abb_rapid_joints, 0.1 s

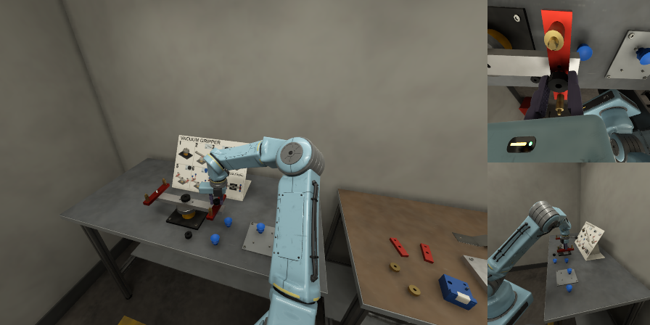R joints 58 46 63 98 -67 78 -144, 549 -168 128, -1 0 -100, -63 -77 0, 28. Torso joints 500. Base. Camera 11 129 663, 68 -54 -50, -62 -79 0
MoveAbsJ [57.9,46.3,63.3,97.6,-66.8,77.7,-144.2], vmax, fine, tool0;
g_MoveTo 28.0;
Set_torso [500.2];
Set_base [0.0,0.0,0.0];

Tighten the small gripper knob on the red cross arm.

MoveAbsJ [55.6,43.5,58.2,98.2,-61.7,74.0,-134.8], vmax, fine, tool0;
g_MoveTo 0.0;
Set_torso [501.1];
